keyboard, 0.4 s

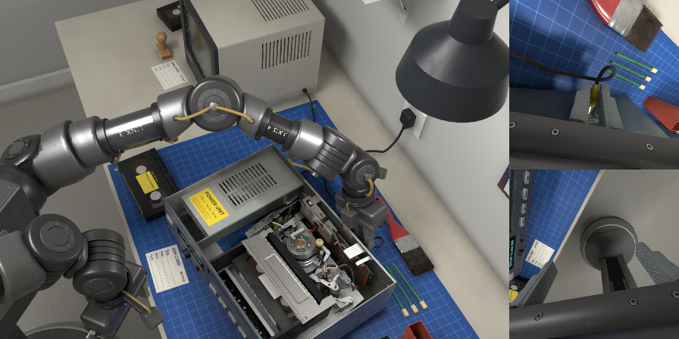R -213 932 390, 0 100 0, -37 0 -93, 110. L 247 1115 655, 22 94 -28, 58 -35 -73, 12. Camera 1184, 0 79 61, 100 0 0

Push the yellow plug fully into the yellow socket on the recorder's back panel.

L> a3 f1 s1 i1 e4 l1 x12
